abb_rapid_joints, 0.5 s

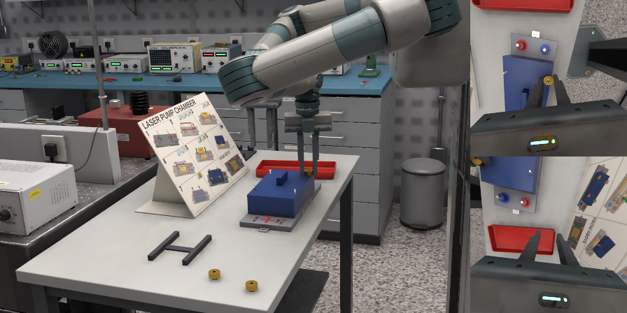R joints 78 40 -101 116 -107 77 -2, 506 -178 120, -1 0 -100, 99 -16 -1, 42. L joints 73 13 -108 126 -117 83 32, 354 -3 90, 0 0 -100, -100 -10 0, 25. Torso joints 876. Base. Camera 282 1595 633, 17 -94 -29, -99 -16 -5
T_ROB_R: MoveAbsJ [78.2,40.4,-101.3,116.3,-106.7,77.3,-2.1], vmax, fine, tool0;
T_ROB_R: g_MoveTo 42.4;
T_ROB_L: MoveAbsJ [72.9,13.1,-107.9,125.6,-116.7,83.1,32.3], vmax, fine, tool0;
T_ROB_L: g_MoveTo 24.8;
Set_torso [875.6];
Set_base [0.0,0.0,0.0];

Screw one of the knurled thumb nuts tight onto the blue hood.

T_ROB_R: MoveAbsJ [78.2,40.4,-101.3,116.4,-106.7,77.3,-2.1], vmax, fine, tool0;
T_ROB_L: MoveAbsJ [83.9,8.2,-119.6,125.7,-114.3,69.9,-39.6], vmax, fine, tool0;
T_ROB_L: g_MoveTo 16.9;
